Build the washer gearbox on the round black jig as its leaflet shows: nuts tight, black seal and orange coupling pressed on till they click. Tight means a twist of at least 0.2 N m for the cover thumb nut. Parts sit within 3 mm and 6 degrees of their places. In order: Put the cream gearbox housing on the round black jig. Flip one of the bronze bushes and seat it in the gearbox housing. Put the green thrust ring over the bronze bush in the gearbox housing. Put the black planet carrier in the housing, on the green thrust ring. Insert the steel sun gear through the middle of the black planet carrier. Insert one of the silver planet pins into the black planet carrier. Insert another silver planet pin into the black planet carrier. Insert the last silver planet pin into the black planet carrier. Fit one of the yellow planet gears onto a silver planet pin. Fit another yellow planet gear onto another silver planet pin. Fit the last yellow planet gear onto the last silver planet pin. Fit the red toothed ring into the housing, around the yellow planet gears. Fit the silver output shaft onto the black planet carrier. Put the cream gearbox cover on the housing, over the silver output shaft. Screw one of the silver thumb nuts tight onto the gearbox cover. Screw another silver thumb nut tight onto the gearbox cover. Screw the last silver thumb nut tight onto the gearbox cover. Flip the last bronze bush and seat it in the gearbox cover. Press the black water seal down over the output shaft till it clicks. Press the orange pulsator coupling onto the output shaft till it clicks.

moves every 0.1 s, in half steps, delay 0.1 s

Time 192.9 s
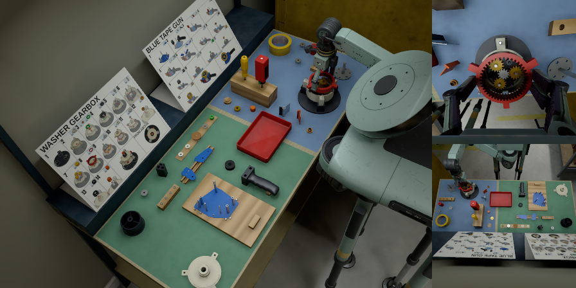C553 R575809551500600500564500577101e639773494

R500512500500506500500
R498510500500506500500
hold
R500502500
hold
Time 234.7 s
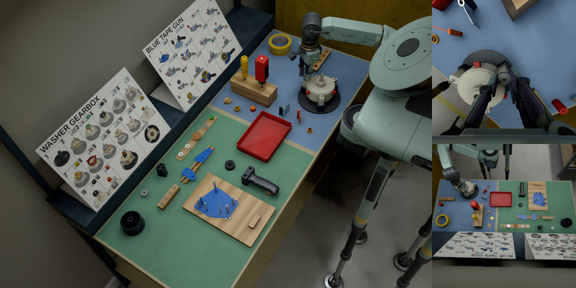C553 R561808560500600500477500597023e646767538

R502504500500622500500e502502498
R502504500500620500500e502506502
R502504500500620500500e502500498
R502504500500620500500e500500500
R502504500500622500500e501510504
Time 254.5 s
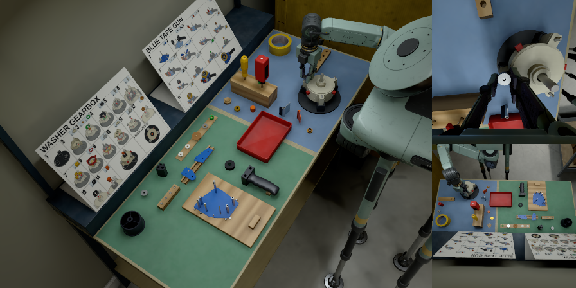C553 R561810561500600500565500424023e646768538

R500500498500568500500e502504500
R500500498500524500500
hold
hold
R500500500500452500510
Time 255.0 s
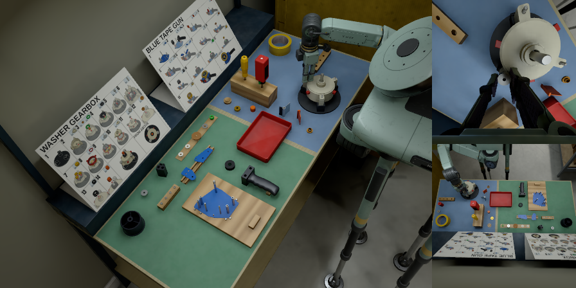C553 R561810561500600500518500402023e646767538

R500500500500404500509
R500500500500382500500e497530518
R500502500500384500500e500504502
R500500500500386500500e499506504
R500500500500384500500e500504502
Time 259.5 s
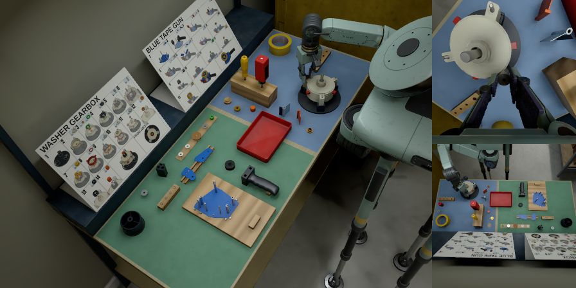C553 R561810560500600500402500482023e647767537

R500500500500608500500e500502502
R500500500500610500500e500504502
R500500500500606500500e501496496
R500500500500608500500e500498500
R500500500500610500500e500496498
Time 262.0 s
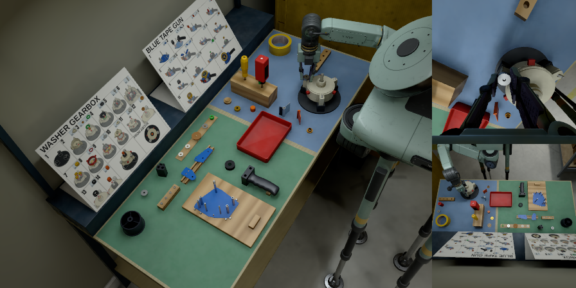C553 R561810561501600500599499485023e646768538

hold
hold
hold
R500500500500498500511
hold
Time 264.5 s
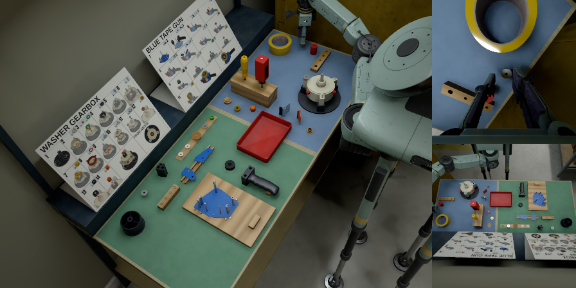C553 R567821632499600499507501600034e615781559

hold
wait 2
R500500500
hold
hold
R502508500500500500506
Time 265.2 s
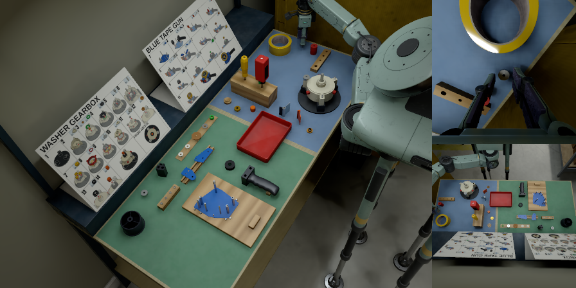C553 R567823633500600500506500600034e615782559

R504514501
R504522501500502500500
R500526500
R500522500
R500514500
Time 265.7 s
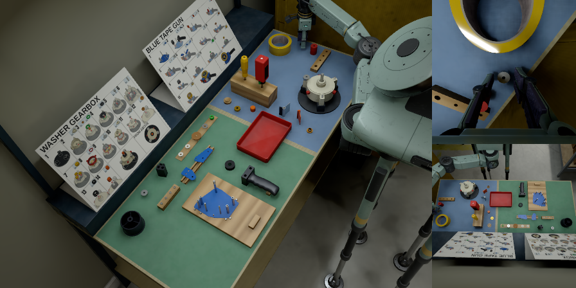C553 R567828633500600500507500600040e616784559

hold
hold
hold
R500500500500500500476
hold
hold
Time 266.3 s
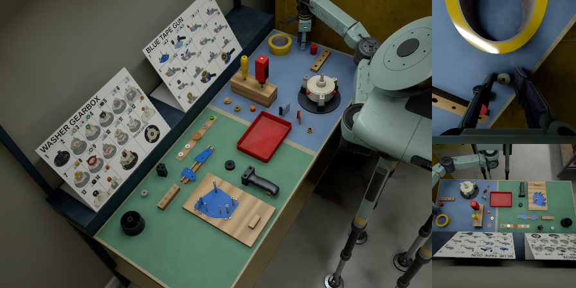C553 R567829633500600500507500600039e617785559

hold
hold
hold
hold
hold
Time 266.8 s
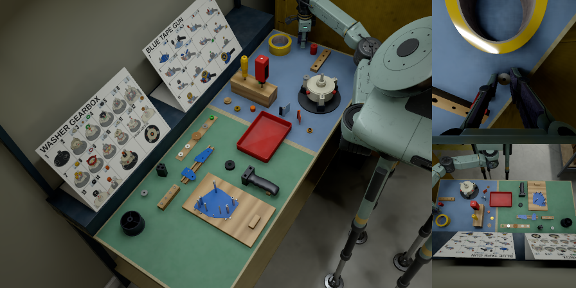C553 R567829633500600500507500600024e617785559

R500488498500498500490
R501466496
R504438490500492500500
R508416477500480500500
R514420456500464500500
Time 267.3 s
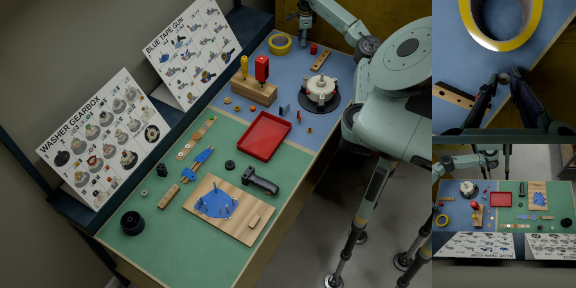C553 R568822632500600500504500600023e617782558

R520446430500442500500
R525470413498428500500
R528482405498422500500e583478455
R528486405496424499500e575480452
R528486405496424499500
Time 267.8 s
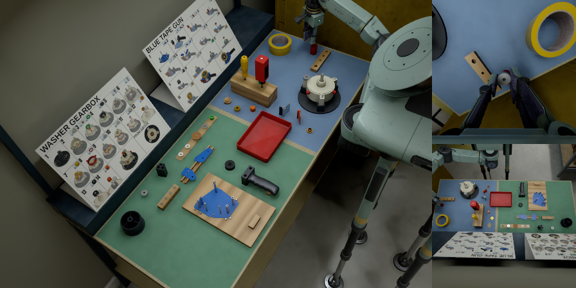C553 R573808613500600502452498588023e633774550

R528486405496422501500e565492452
R529486403498420500500e562486448
R529486403498422500500e557496451
R526488407498424500500e552490448
R526488407496422499500e548492447
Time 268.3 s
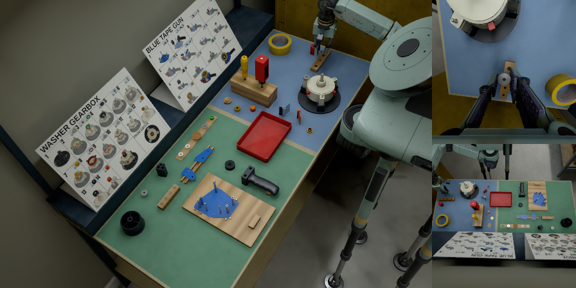C553 R581804588500600502406499535023e651772537

R526486407496422499500e543496449
R525488411498426500500e542498446
R524490419498434500500e536502454
R518498440498452500500e527502464
R510512465498470500500e517494471
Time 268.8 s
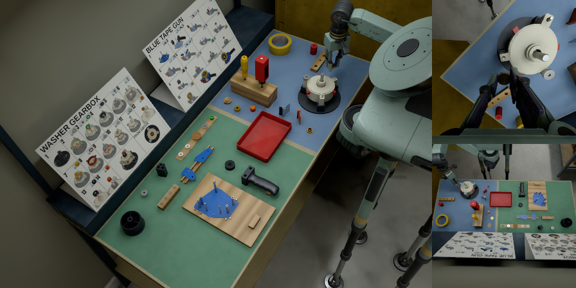C553 R588801564500600502405500469023e663771522

R502516486498488500500e507494485
R501508496498496500500e503498494
hold
hold
hold
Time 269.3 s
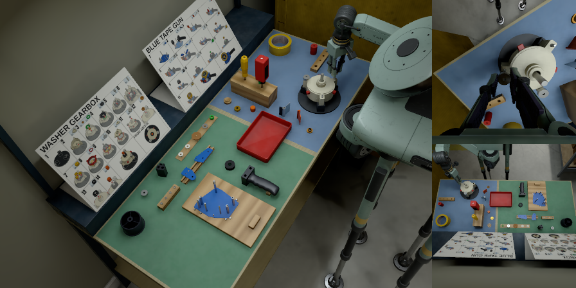C553 R589803560500600500410500456023e665770518

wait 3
R500502498
R501506496
R501510494
R503510494500500502500
R503510494
R501508496e503516507
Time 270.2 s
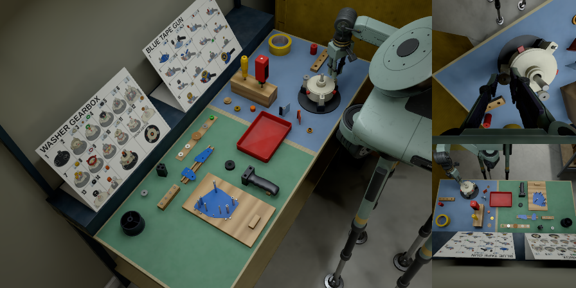C553 R590805558499600500410500456023e666771518

R500510498e500520512
R500510500
R500510500
R500510500
R500508500
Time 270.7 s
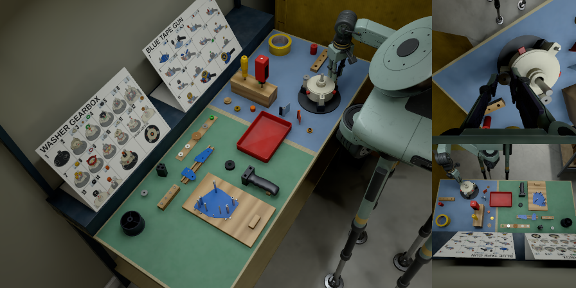C553 R590808558499600500410499456023e667775519

R500504500
hold
hold
R500504500498548500500e498494498
R500504500498596500500e500496498
R500504500498616500500e500500500
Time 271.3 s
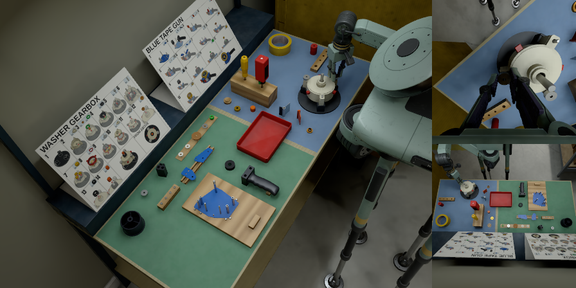C553 R590808558499600500403499478023e667775519

R500504500498620500500e500502500
R500504500498620500500e500500498
R500504500498620500500e500502500
R500504500498620500500e500502502
R500504500498620500500e500502502
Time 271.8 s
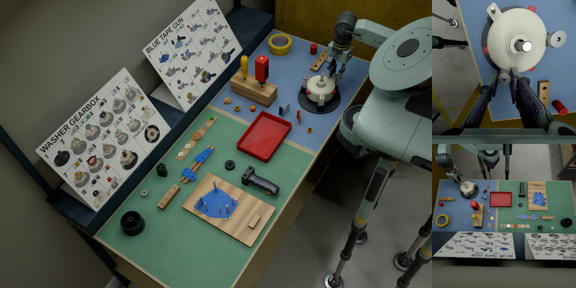C553 R590808558499600500436499576023e667774518

R500504500498620500500e500502502
R500504500498620500500e500504502
R502504500498618500500e500502502
R502504500498620500500e500500500
R502504500498622500500e500500500
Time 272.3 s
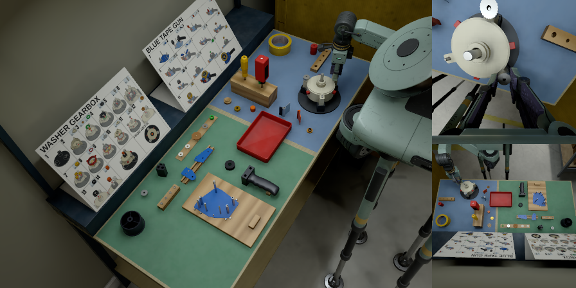C553 R590809558499600501538500593023e667774518

R502504500498622502500e500502500
R502504498498618502500e502506500
R500504498498620502500e500502500
R500504498498618500500e500504502
R500504498496622499500e500502502
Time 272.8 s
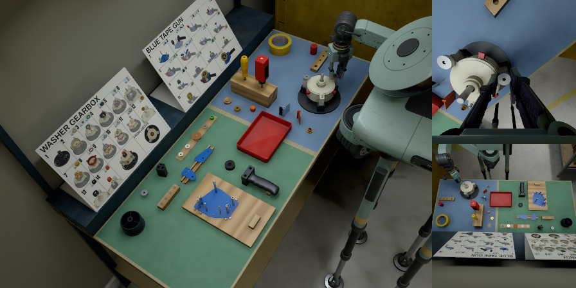C553 R590809558499600501600501508023e667774518

R500504498498620502500e502508502
R500504498498618502500e500502500
R500504498498618500500e500498498
R500504498498622500500e500500500
R500504498498620500500e500502502
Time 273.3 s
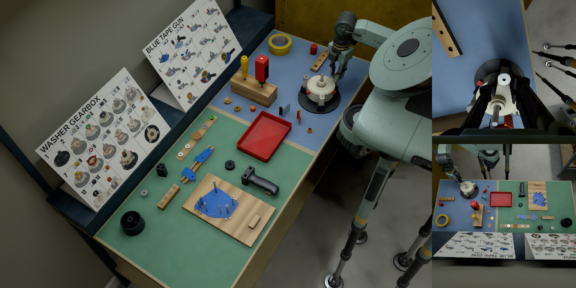C553 R590809558500600501553501415023e667774518

R500504498498612502500e500502500
R500504500498572502500
R500504500498526500500
hold
hold
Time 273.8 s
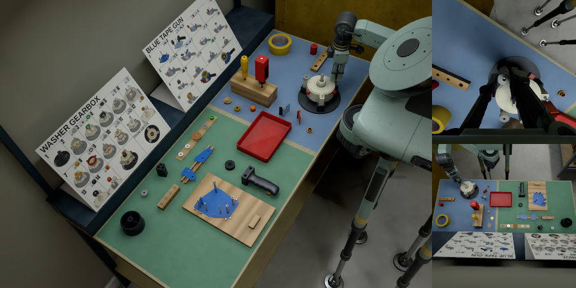C553 R590809558500600501491501400023e667774518

R500500500500500500500
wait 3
R500502500498452500510e500502502
R500504500500404500509e499506504
R498502500500384500500e500502502
R498500498500382500500e500500502
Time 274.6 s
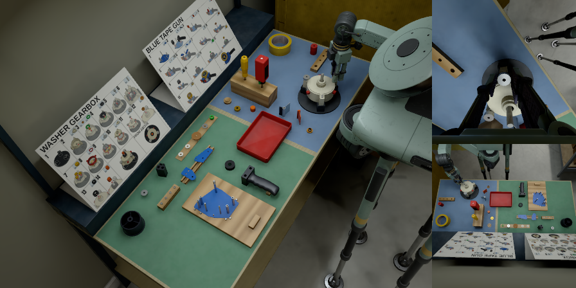C553 R590809558499600500535500406032e667774518

R500500500500380500500e500496498
R500500500502382500500e500502500
R500500500502382500500e500500498
R500500500502380500500e500502500
R500500500500382500500e500498500
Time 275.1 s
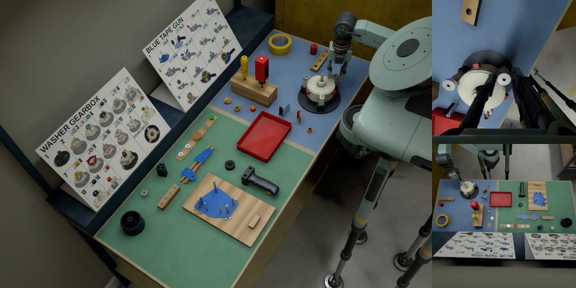C553 R590809558499600500599501488032e667774518

R500500500500382500500e500502502
R500500500502382500500e500498498
R500500500502380500500e500500500
R500500500500384500500e500498500
R500500500500382500500e500500500
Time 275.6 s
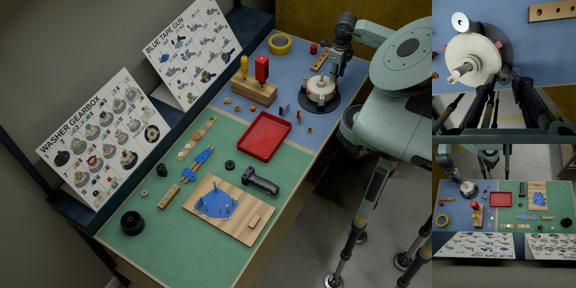C553 R590809558499600500556500583032e667774518

R500500500502382500500e500498498
R500500500502382500500e500502500
R500500500500380500500e500500500
R500500500500384500500e500502502
R500500500502384500500e500498498
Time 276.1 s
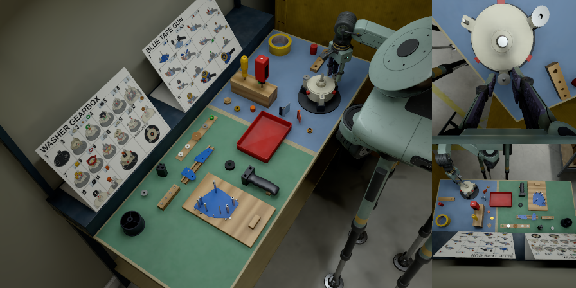C553 R590809558499600500452500587032e667774518

R500500500502382500500e500500500
R500500500502380500500e500498498
R500500500500384500500e500500500
R502502500500382498500e500498500
R500500500502382500500e500502502
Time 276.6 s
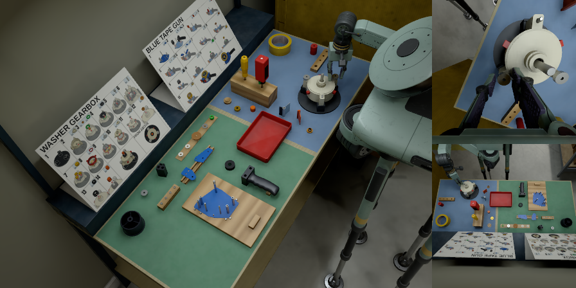C553 R590809558499600500400499498032e667774518

R500500500502380500500e500520512
R500500500500390500500e501514508
R500500500500428500500
R500500500
hold
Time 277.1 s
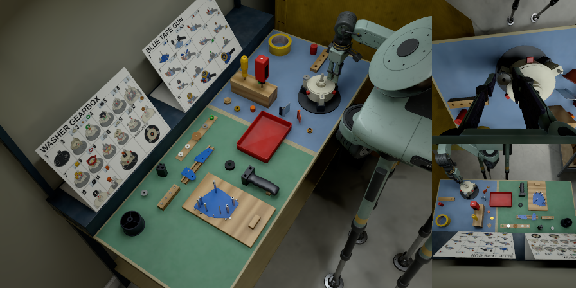C553 R590809558499600500436499423032e667777520

hold
R500500500500548498484e499484492
R500500500500596500500e500484490
R500500500500618500500e501490492
R500500500498618500500e500496498
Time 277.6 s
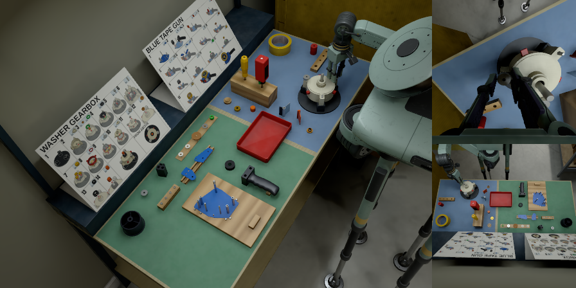C553 R590809558499600500409499459026e667775519

R500500500498618500500e500498500
R500500500500618500500e502506502
R500500500500618500500e502504500
R500500500500616500490e500500500
R500500500500620500500e500498498
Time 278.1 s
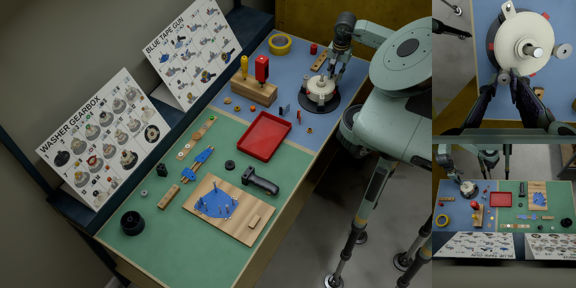C553 R590809558500600500422500562023e667775519

R500500500498618502500e500504502
R500500500498618502500e500500500
R500500500500618500500e500502502
R500500500500616500500e500500500
R500500500498616500500e500498498
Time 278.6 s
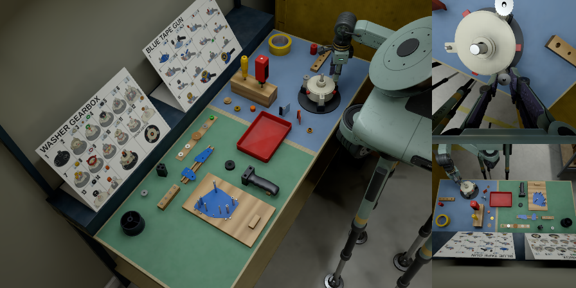C553 R590809558499600500519500598023e667775518

R500500500498616500500e500498500
R500500500498616500500e500502502
R500500500498618500500e502504502
R500500500498618502500e500502500
R502500500498620502500e502504500
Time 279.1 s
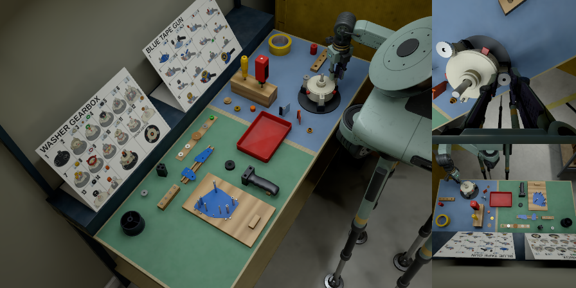C553 R590809558500600500596500528023e667775519

R502500500498616502500e500502500
R500500500498616500500e502502500
R500500500500616500500e500502500
R500500500500618500500e500498498
R500500500498620500500e500498500
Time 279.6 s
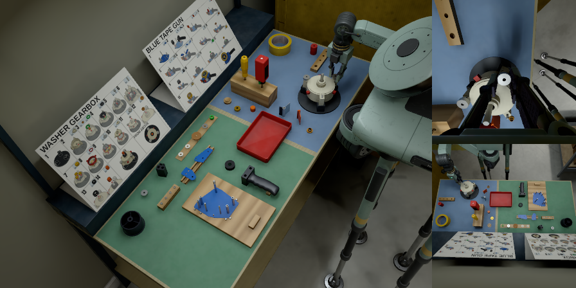C553 R590809558499600500570501429023e667775519

R500500500498620500500e502502500
R500500500498608500500e501508504
R500500500498570500500e501508504
R500500500500524500500
hold
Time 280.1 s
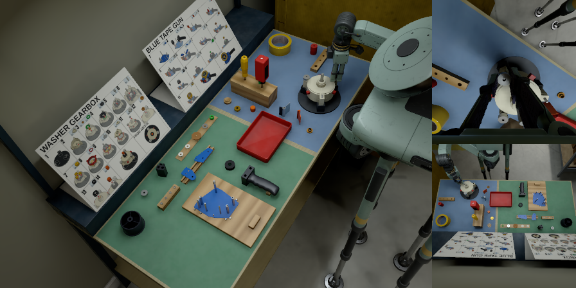C553 R590809558500600501492501400023e667775519

hold
R500500500500452500510e500498498
R500500500500404500509e500496498
R500500500500384500500e500496498
R500500500500382500500e502500498
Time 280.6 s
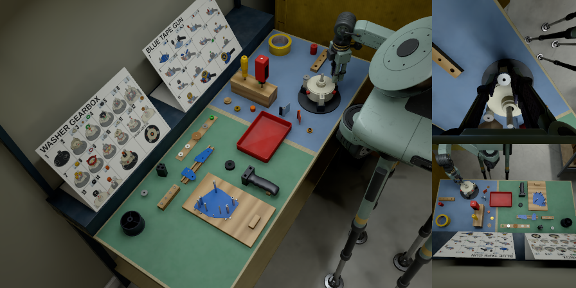C553 R590809558500600500536500407032e667775519

R500500500500380500500e500500500
R500500500500380500500e500500500
R500500498502380500500e500500498
R500500498502384500500e500500498
R500500500500384500500e500500500
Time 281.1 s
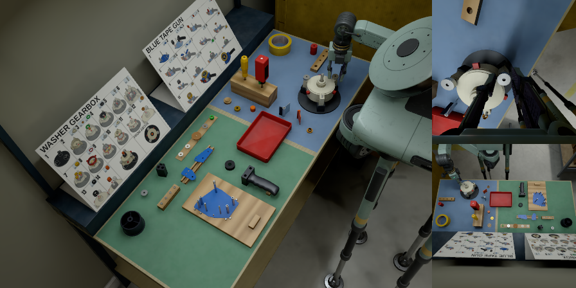C553 R590809558499600500599501490032e667775518

R500500502500382500500e500498500
R500500500502384500500e500500500
R500500500502384500500e500500500
R500500500500382500500e500502502
R500500500500382500500e500498498
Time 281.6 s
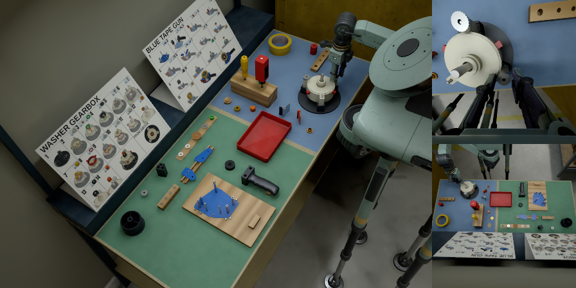C553 R590809558499600500555500584032e667775518

R500500500502382500500e500502500
R500500500502382500500e500498498
R500500500500382500500e500498500
R500500500500382500500e500496498
R500500500502382500500e500502500
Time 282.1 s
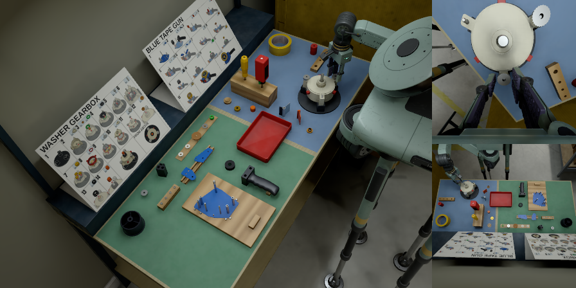C553 R590809558499600500451500587032e667775518

R500500500502382500500e500500498
R500500500500382500500e500502502
R500500500500384500500e500498500
R500500500502382500500e500500500
R500500500502380500500e500502502
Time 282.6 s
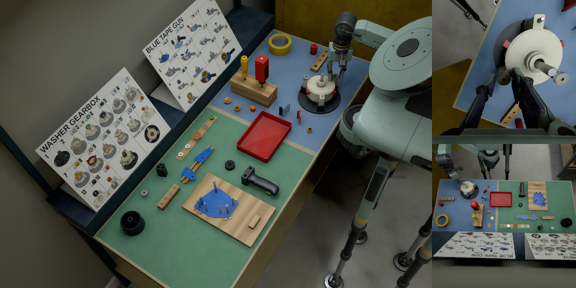C553 R590809558499600500400499496032e667775519

R500500500502382500500e500502502
R500500500502390498500e498512510
R500500500500432498500
R500500500500476500500
hold
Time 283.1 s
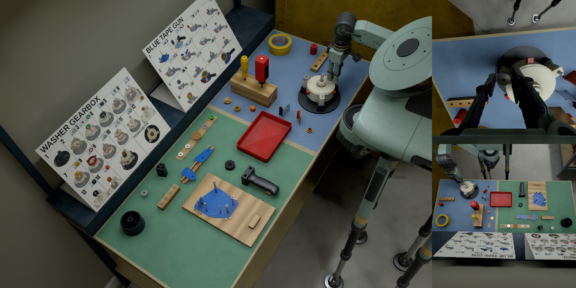C553 R590809558499600500438500422032e667777520

hold
R500500500500550500484
R500502500498598500500e501474484
R500500500498618500500e499490496
R500500502500616500500e500500500
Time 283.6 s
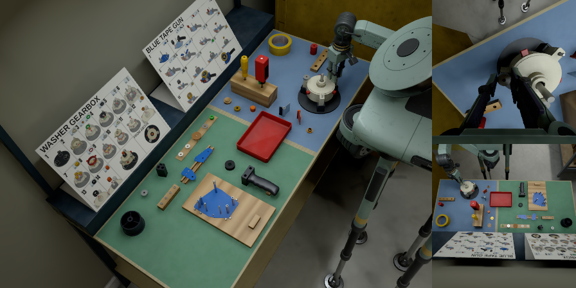C553 R590810558500600500409500458024e667775518

R500500500500618500500e500504502
R500500500500620500500e500500500
R500500500498616500500e502500498
R500500500500620500490e500500500
R500500500500618500500e500500500
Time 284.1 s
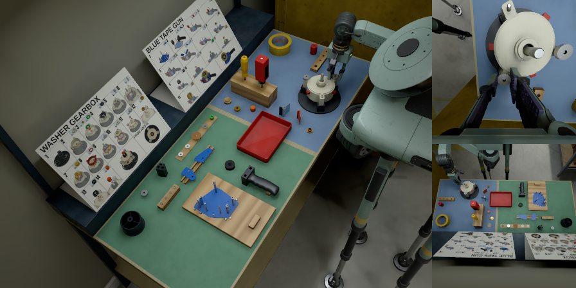C553 R590810558500600500421500561023e667775518

R500500500498618500500e500500500
R500500500498618500500e500500500
R500500500498620500500e502502500
R502500500498618500500e502502500
R502500500498618500500e502504502
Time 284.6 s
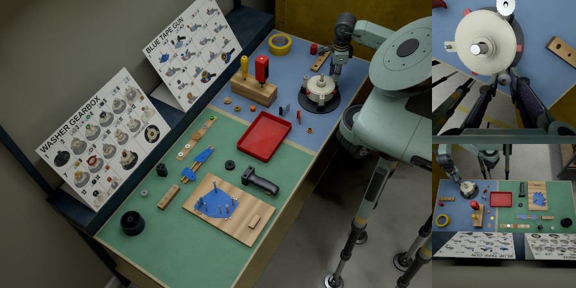C553 R590810558500600500517500598023e667775518

R502500500498618500500e500502502
R500500500498618500500e500496498
R500500500498618500500e502502500
R502500498498620502500e502504498
R502500498498618502500e502504498
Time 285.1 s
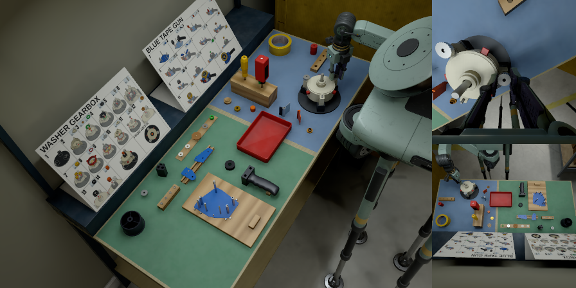C553 R590810558500600500596500529023e667775519

R500500498498618500500e500500500
R500500498498618500500e500500500
R500500498498618500500e500502502
R500500498498616500500e502500498
R500500498498616500500e500502502
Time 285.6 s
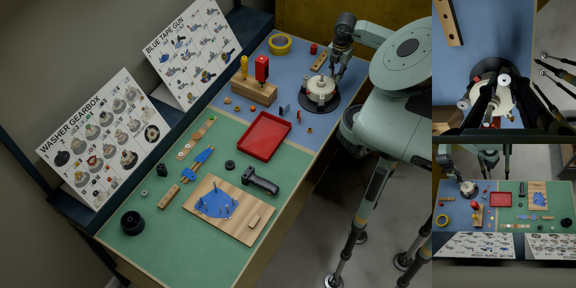C553 R590810558500600500570501428023e667775519

R500500498498618500500e500500500
R500500498498610502500e500500500
R500500500498570502500
Re500500500
hold
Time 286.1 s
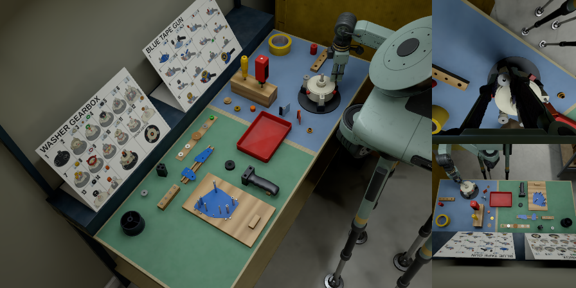C553 R590810558499600501492501400023e667774518

R500500500498500500500
hold
R498500500500492500510
R500500500500452500509e500502502
R500500500500408500500e500504502
